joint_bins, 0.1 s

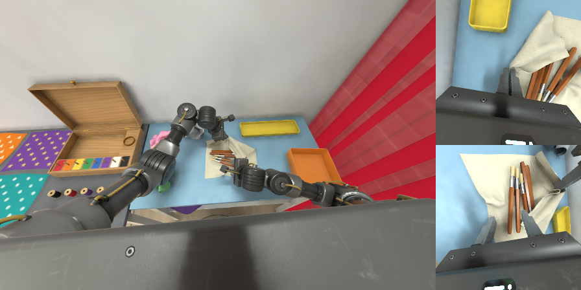R joints 19 32 -66 127 -8 -83 -6, 397 -104 49, 56 17 -81, 83 -10 55, 54. L joints 43 -10 -24 60 -73 -62 6, 576 -84 63, 16 -42 -89, -98 6 -21, 2. Torso joints 766. Base. Head -5 57. Camera 120 -6 688, 54 -5 -84, -9 -100 0

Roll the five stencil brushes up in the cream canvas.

103 111 160 129 142 124 81 101 128 128 128 129 127 128 129 7 128 128 128 128 128 128
